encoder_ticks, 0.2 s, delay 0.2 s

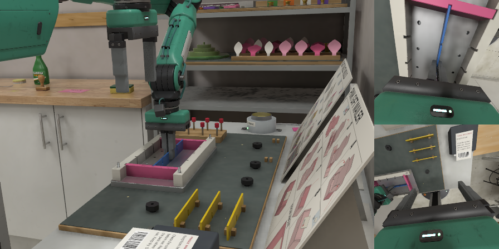R joints 90 39 -93 118 -91 88 -100, 485 -124 1124, 0 0 -100, 0 -100 0, 110. L joints 77 44 -121 117 59 -60 -6, 413 201 870, 0 0 -100, -100 0 0, 3. Torso joints 789. Base. Camera 800 -799 1231, -31 92 -25, 95 31 -4
3077,2487,992,3394,1012,3045,907,110,2925,2546,667,3383,2723,1362,1984,3,789,0,0,2048

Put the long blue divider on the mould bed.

3077,2487,992,3394,1012,3045,907,110,2923,2546,666,3382,2720,1364,1985,17,789,0,0,2048
